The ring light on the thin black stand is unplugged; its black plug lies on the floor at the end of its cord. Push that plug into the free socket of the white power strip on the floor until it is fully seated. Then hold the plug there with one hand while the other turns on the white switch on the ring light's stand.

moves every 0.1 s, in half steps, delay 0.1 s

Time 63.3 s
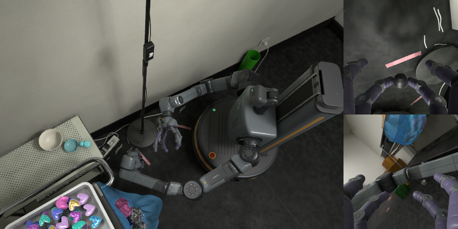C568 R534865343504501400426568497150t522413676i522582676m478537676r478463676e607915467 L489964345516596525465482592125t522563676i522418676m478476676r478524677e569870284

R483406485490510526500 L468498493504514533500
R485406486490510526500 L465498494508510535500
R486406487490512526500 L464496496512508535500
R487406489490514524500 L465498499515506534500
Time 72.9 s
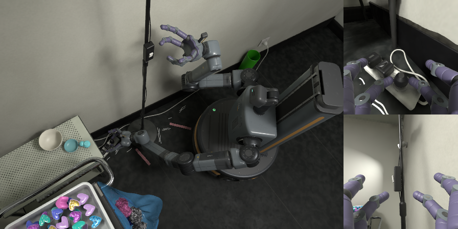C568 R520724409421450464458500591150t522413676i522582676m478537676r478463676e566864446 L439979381414551501501500600125t522563676i522418676m478474677r478528676e563883324

L500474500502500496500r500501500
L500462500501502494500m500498500r500502500
L498460499500502487500m500501501r500501500
L497464501501504480500m500502502r500501500
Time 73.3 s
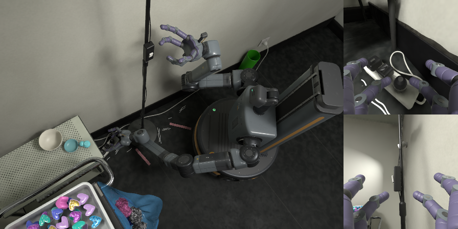C568 R520724409421450464458500591150t522413676i522582676m478537676r478463676e566864446 L440973381416554502502500600125t522563676i522418676m478470676r478530676e561879320

L497472501500504482500m500502501
L500484500499502488500m500501500
Lm500500499
hold
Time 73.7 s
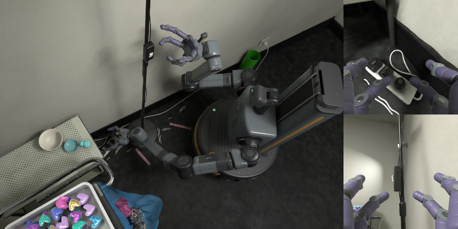C568 R520724409421450464458500591150t522413676i522582676m478537676r478463676e566864446 L440969382422563504504499600125t522563676i522418676m478472677r478530677e558871316

Lr500501499
hold
Lm500509500r500491500
Lm500506502r500494502
Lm500506502r500494502
Lm500508500r500493501
